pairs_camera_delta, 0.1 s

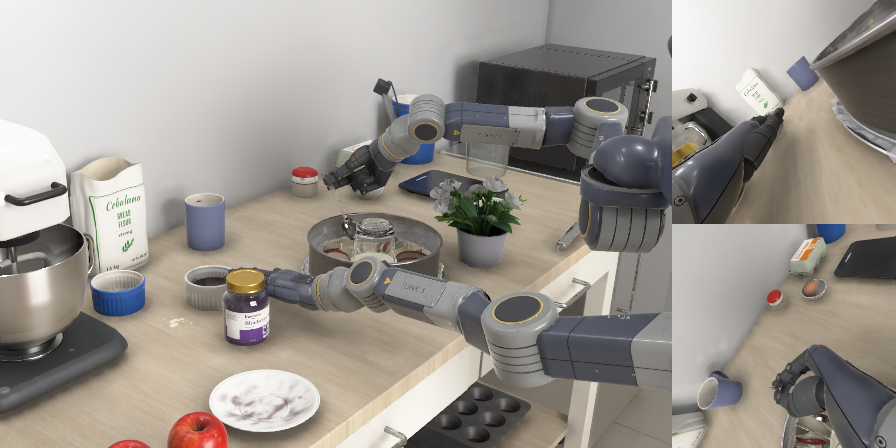R -8 -83 1607, -87 49 7, 15 12 98, 0, tips 15 39 124, 24 50 126, 7 52 125, -10 43 56, -22 42 51. L -104 162 1418, -44 72 54, 71 65 -29, 28, tips 55 -104 74, 26 -140 101, 4 -153 102, -18 -145 97, -40 -123 85. Camera 660, 2 -93 -37

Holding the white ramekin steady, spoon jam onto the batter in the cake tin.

R: position x=-1 y=-1 z=-1 thumb thumb_x=+2 thumb_y=+14 thumb_z=-5 index index_x=-2 index_y=-7 index_z=-3 middle middle_x=-1 middle_y=-6 middle_z=-3 ring ring_x=+0 ring_y=+0 ring_z=+0 little little_x=+0 little_y=+0 little_z=+0 | L: position x=+1 y=+3 z=+0 rotation rx=-0.4 ry=+0.1 rz=-0.7 grip=-2 thumb thumb_x=+1 thumb_y=+0 thumb_z=+0 index index_x=+1 index_y=-3 index_z=-4 middle middle_x=+1 middle_y=+5 middle_z=+6 ring ring_x=+0 ring_y=+2 ring_z=+2 little little_x=+0 little_y=+0 little_z=-1
